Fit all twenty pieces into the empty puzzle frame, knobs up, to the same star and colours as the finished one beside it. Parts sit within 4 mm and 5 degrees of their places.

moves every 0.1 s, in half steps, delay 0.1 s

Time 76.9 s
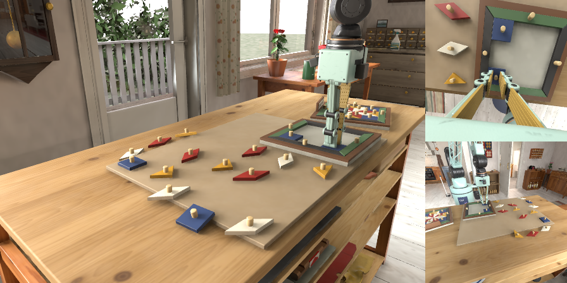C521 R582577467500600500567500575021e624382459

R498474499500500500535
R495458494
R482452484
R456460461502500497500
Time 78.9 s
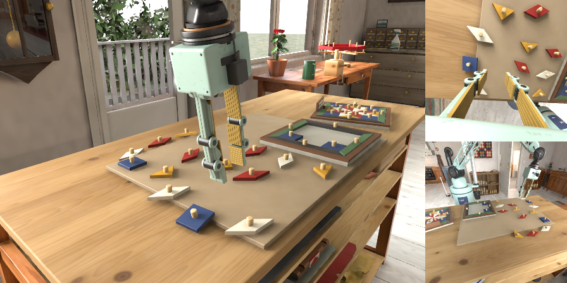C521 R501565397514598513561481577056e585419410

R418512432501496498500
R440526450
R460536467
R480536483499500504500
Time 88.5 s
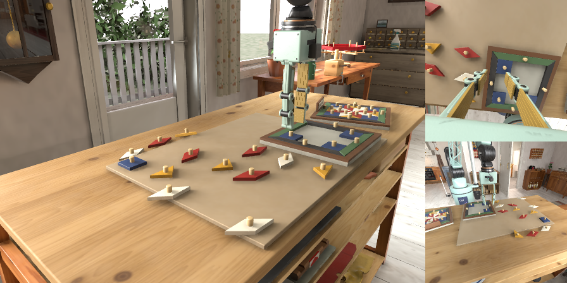C521 R549565478503600501566498575056e617387462

R365502465
R364502464
R364504464
R365504465
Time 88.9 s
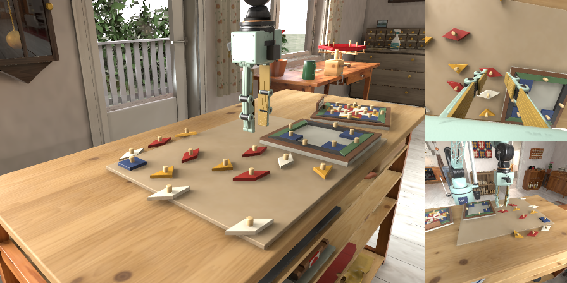C521 R521565471503600500566498575056e602398458

R366502464
R365504462
R365504462
R364504464
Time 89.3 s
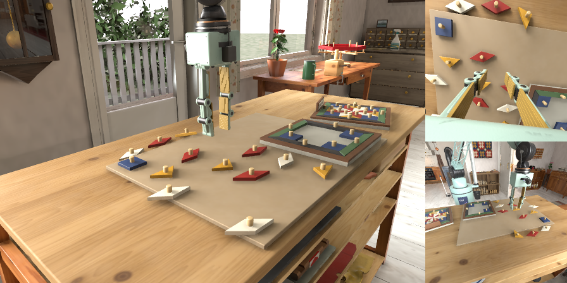C521 R493565463503600500566498575056e587412454

R365504465500498507500
R365504465
R368504465
R374506467
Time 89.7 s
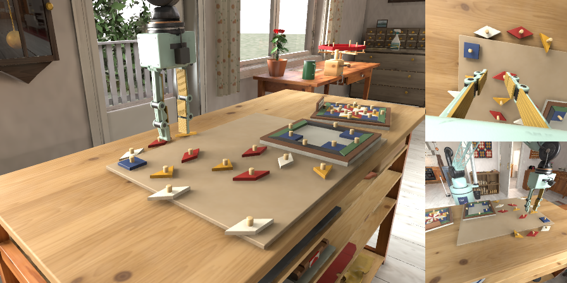C521 R465565456502600500566498575056e571433450

R386510470
R409520477
R430528482
R458532490
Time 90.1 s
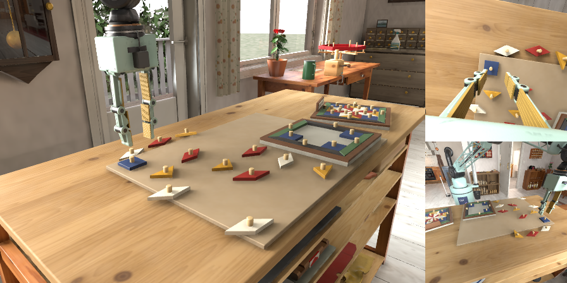C521 R446568451502600500566498575056e559455447

R482526494499500504500
R494516498
hold
hold
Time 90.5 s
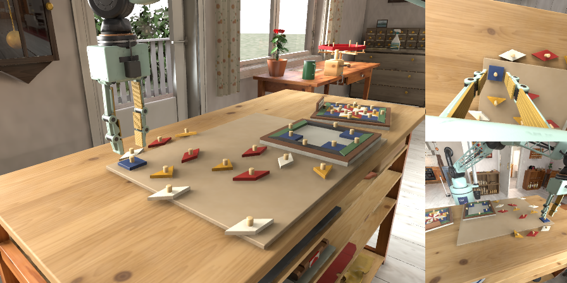C521 R444572451501600500566499575056e558459447

hold
hold
R500510500500500500472
R500520500
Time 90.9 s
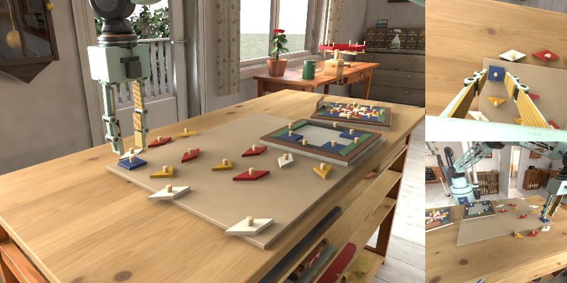C521 R444572451500600500566500575056e558458447

R500532500500502500500
R500534500
R500528500
R500518500
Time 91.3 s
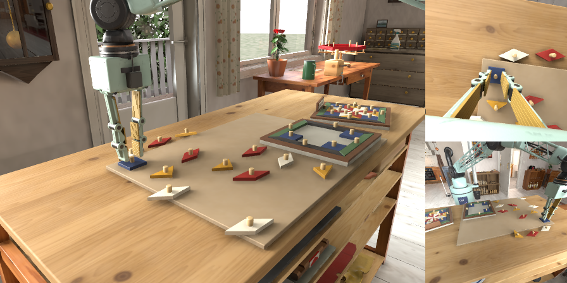C521 R444579451501600500566500575028e557461447

R500508500
hold
hold
R500498500500500500472
hold
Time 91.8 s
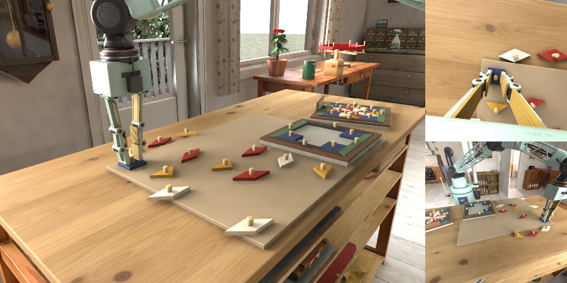C521 R444580451500600500566500575028e557462447

hold
hold
hold
hold
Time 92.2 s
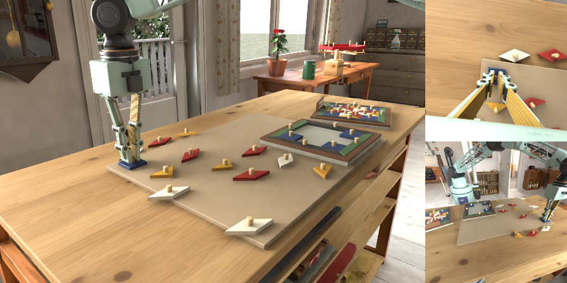C521 R444580451500600500566500575011e557462447

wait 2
R500486500
R500470500
R504452501
R513444507
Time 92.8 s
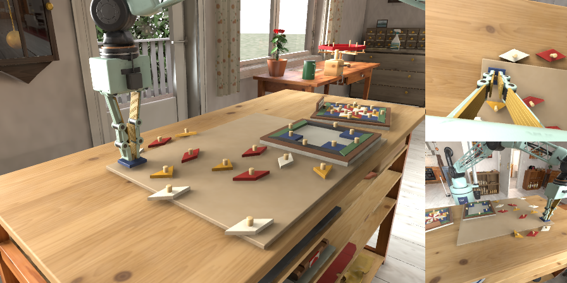C521 R444576451500600500566500575011e558458447

R542450520
R572460534
R598476545
R612488553
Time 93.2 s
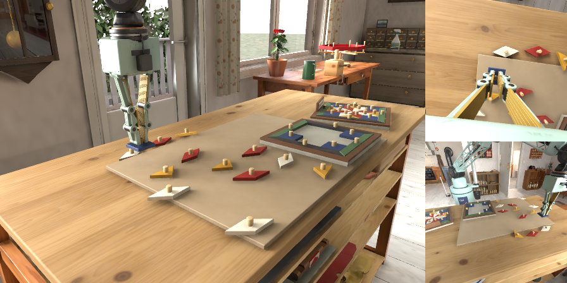C521 R454566455499600500566501575011e568438450

R620498559
R623498558
R625498560
R625498560
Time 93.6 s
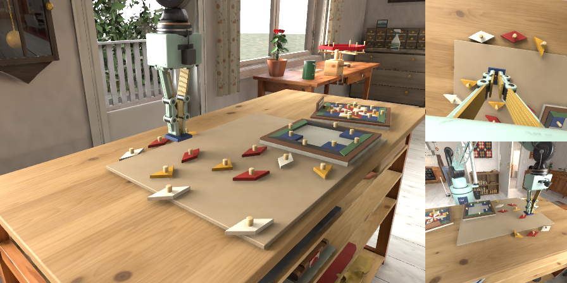C521 R480566468497600500566502575011e584417457

R625500560
R623500558
R623500561
R623498561
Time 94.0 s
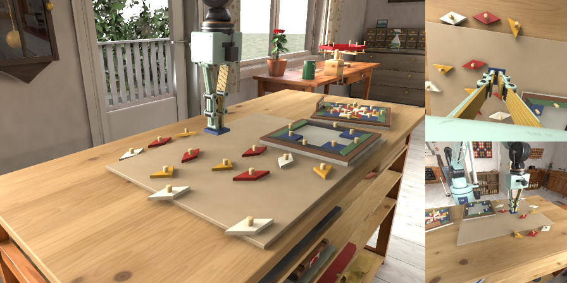C521 R507566480498600500566502575011e598402464

R623498561
R625500560
R622500560
R622500560
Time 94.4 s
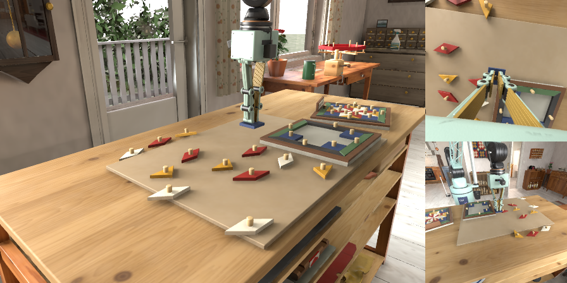C521 R533566492498600500566502575011e612392472

R622500560
R622500560
R616500558
R609502553
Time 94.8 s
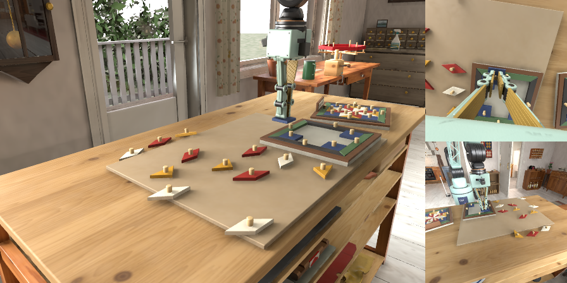C521 R560566505498600499566502575011e626384479

R591506545
R570512536
R543516523
R518518513
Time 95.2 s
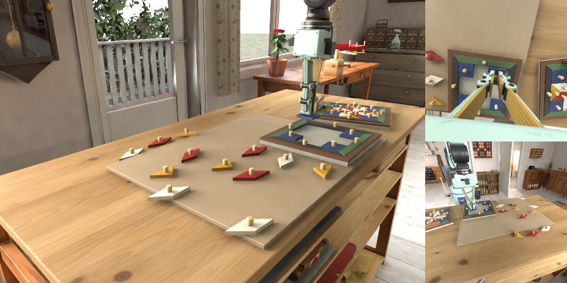C521 R578567513498600499566502575011e633382484

R504514505
R499508502
hold
hold
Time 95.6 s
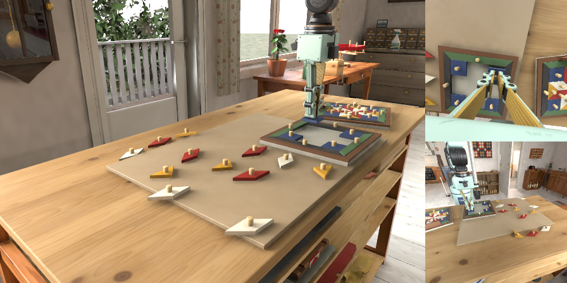C521 R579570514500600500566500575011e631383485

R499500502
hold
hold
R499508502
R497516500
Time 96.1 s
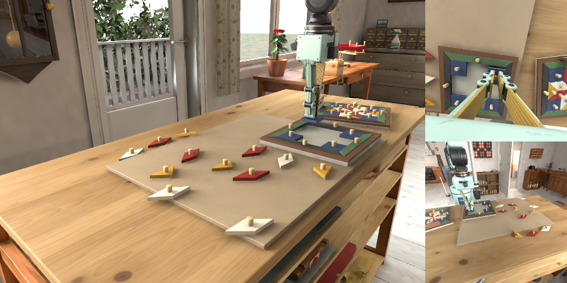C521 R579570514500600500566500575011e631384485

R497520500
R500518500
R500518500
R500516500
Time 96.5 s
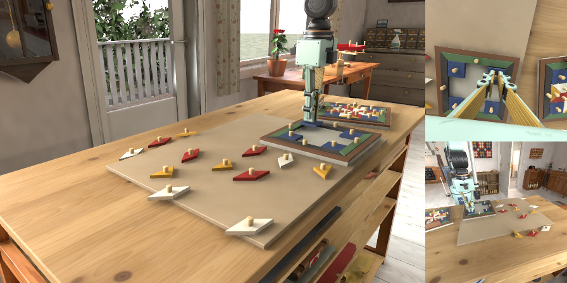C521 R579574514500600500566500575011e628386487

R500512500
R500510500
R499508502
R499506504
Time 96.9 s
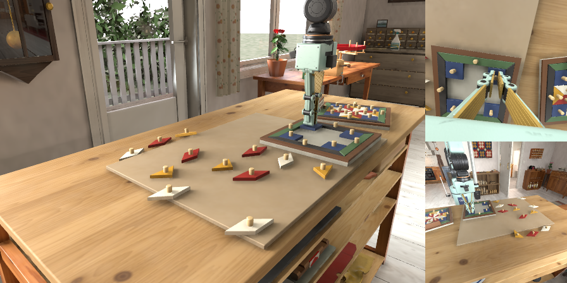C521 R579577514500600500566500575011e626387488

hold
R500502503
hold
hold
R499502502500500500510
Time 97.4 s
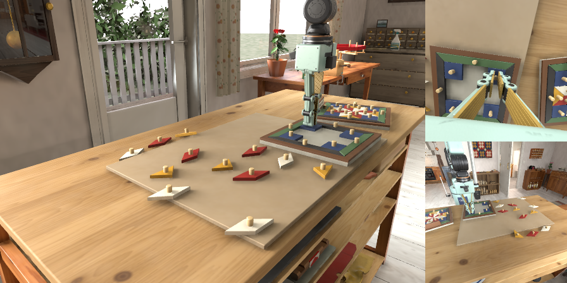C521 R579577515500600500566500575011e626388488

hold
hold
hold
hold
hold
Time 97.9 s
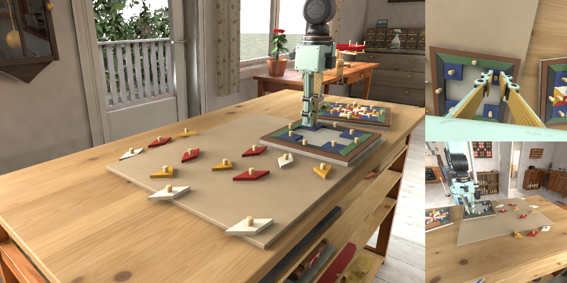C521 R579577515500600500566500575021e626388488

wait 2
R500486500
R501470498500500500535
R499454487
R495448469500498500500
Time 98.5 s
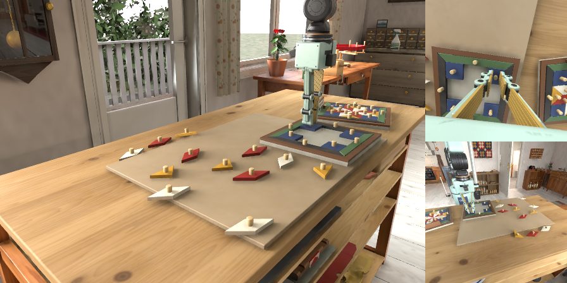C521 R579573515500600500566500575022e630384486

R488460430500496500500
R481478396500494500500
R476494372498492499500
R475498367498490499500
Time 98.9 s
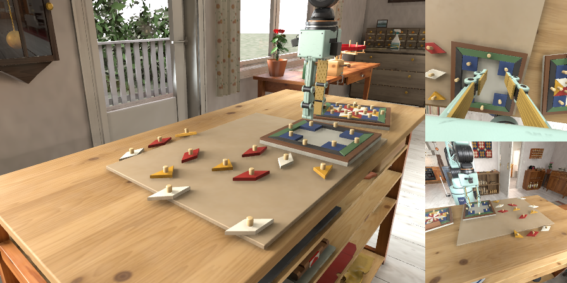C521 R575566498500600501564499577056e632380472

R477502363497490500500
R477502361496490499500
R476500362494492501500
R474502364494492501500
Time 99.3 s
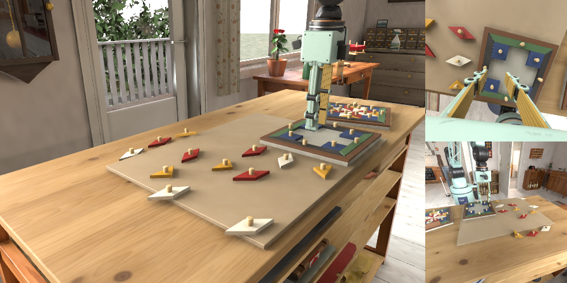C521 R570565470501600503558498581056e628379454

R479502372494492501500
R480506383493492500500
R484516405493494500500
R487526429493496500500
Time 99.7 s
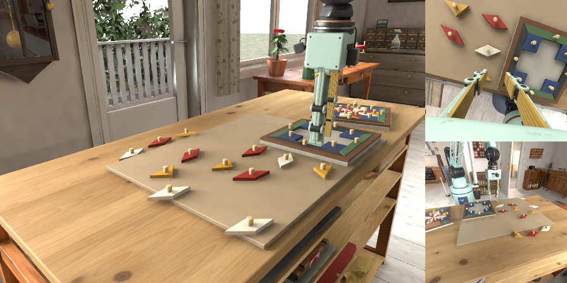C521 R566566444500600503554497584056e625380440

R493528461
R498524486494498501500
R501516498
R500506500
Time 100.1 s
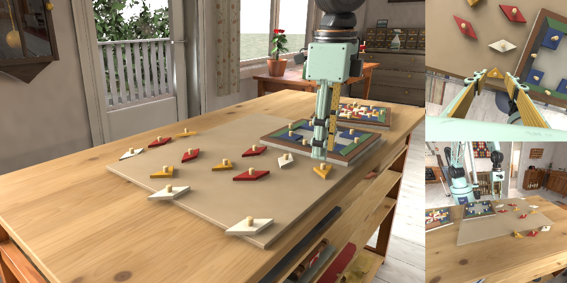C521 R565571436501600501552499585056e620383438

hold
hold
hold
R498510499500500500472
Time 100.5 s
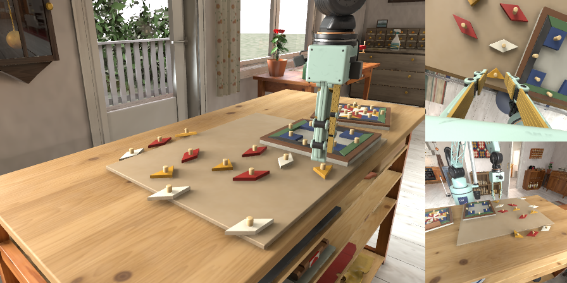C521 R565572436500600500552500585056e621383439

R498520499
R497530500
R497532500
R498528499
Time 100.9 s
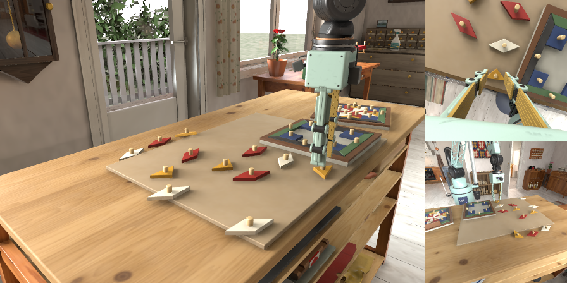C521 R564576436500600500552500585039e616387438

R500518500
R500508500
R500504500
hold
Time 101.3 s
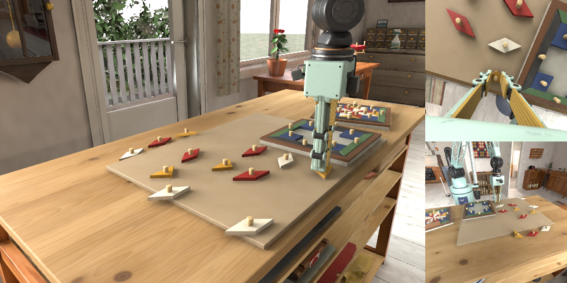C521 R564580436500600500552500585028e613388438

R500500500500500500472
hold
hold
hold
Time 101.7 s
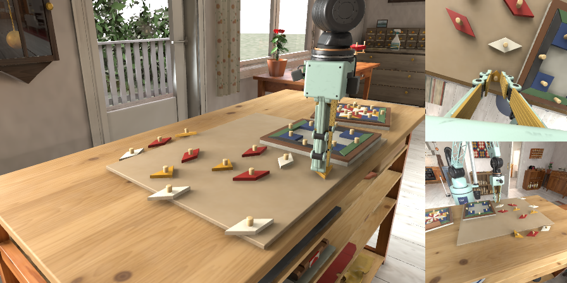C521 R564580436500600500552500585022e613388438

hold
hold
hold
hold
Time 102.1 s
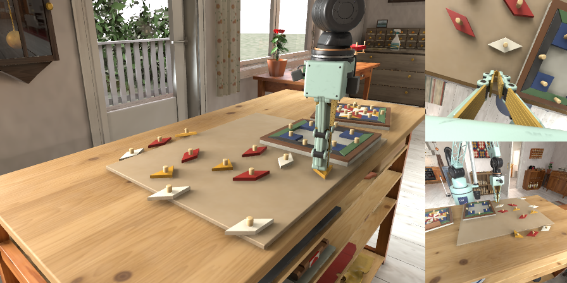C521 R564580436500600500552500585011e613388438

R500488500
R500474500
R502458501
R504450508
R520448527500504500500
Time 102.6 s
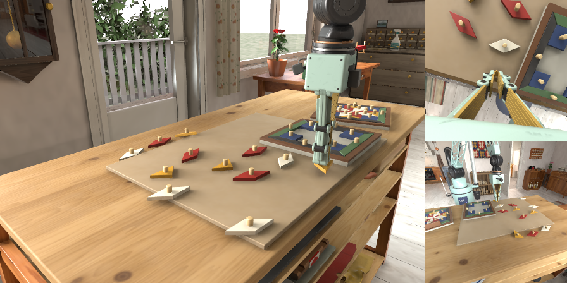C521 R564573437500600500552500585011e620383439

R537456551500508500500
R556474577500510500500
R566490594501510498500
R570500602501512498500
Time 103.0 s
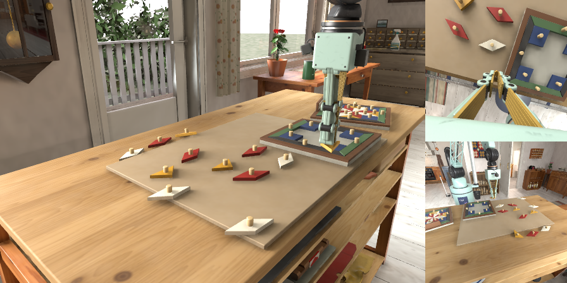C521 R573566449499600499557502582011e632377448

R573500601502512497500
R567502595505510496500
R560504582505510496500
R548510564506508495500
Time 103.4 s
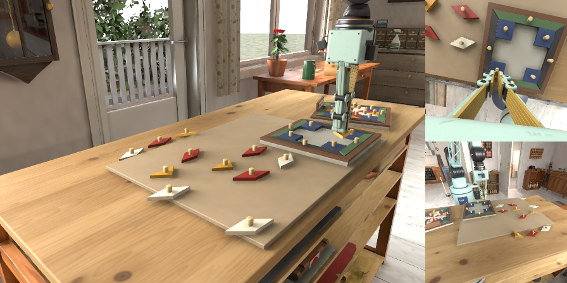C521 R588566469498600498563503577011e639374461

R536514550505506496500
R521518530
R511518513
R502512501
